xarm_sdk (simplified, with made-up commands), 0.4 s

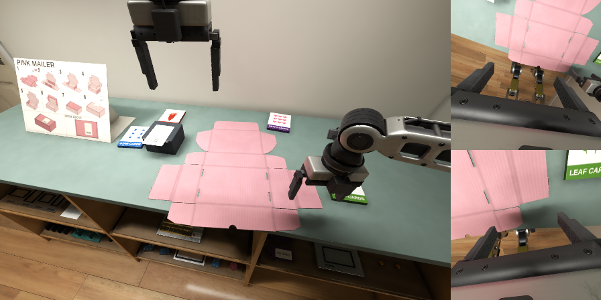R 389 -207 902, 3 2 -100, 3 -100 -2, 110. L 454 104 1156, 0 0 -100, 0 -100 0, 110. Base. Head 3 43. Camera 122 5 1299, 72 4 -69, 6 -100 0
right.set_servo_cartesian([388.7, -207.3, 901.9, -179.1, -1.6, 1.7])
right.set_gripper_position(850)
left.set_servo_cartesian([453.7, 104.0, 1156.1, 180.0, 0.0, 0.0])
left.set_gripper_position(850)
base.move(0.0, 0.0, 0.0)
head.move(3.5, 43.5)

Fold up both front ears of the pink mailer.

right.set_servo_cartesian([383.6, -208.4, 902.3, -180.2, -0.1, 0.2])
left.set_servo_cartesian([453.7, 104.2, 1155.9, 180.0, 0.0, 0.0])
